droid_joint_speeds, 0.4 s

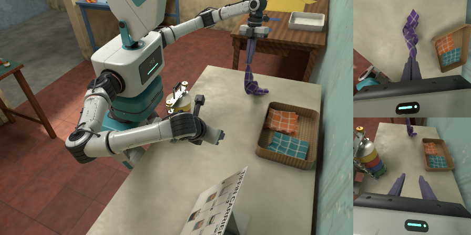R joints 100 65 -85 88 -50 77 -54, 506 -237 228, 14 69 -71, 98 -20 0, 49. L joints 102 50 -77 73 106 -105 98, 524 306 228, 2 -27 -96, 94 -33 12, 2. Torso joints 286. Base. Camera 661 -837 855, -33 67 -66, 92 39 -6

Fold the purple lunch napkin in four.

[-0.04, -0.01, 0.01, -0.02, 0.04, -0.02, -0.05, 0.62, 0.18, -0.17, 0.14, -0.35, 0.13, -0.18, 0.24, 1.00, 0.000, 0.000, 0.000, 0.000]
